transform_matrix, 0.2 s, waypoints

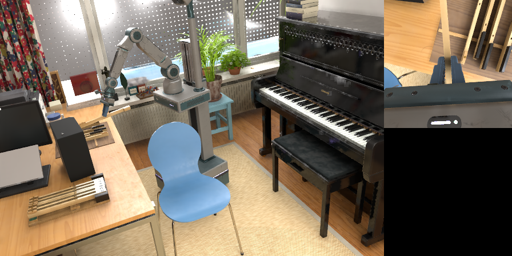R 622 -13 190, 46 3 -89, 7 -100 1, 11. Base. Camera 1318 2066 1039, -50 -75 -44, -79 60 -12
matrix: 0.885 0.067 0.460 0.622 0.062 -0.998 0.026 -0.013 0.461 0.006 -0.888 0.190; gripper: 0.011
base: 0.000 0.000 0.000

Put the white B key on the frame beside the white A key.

matrix: 0.882 0.104 0.459 0.612 0.095 -0.995 0.042 0.051 0.461 0.006 -0.887 0.194; gripper: 0.000
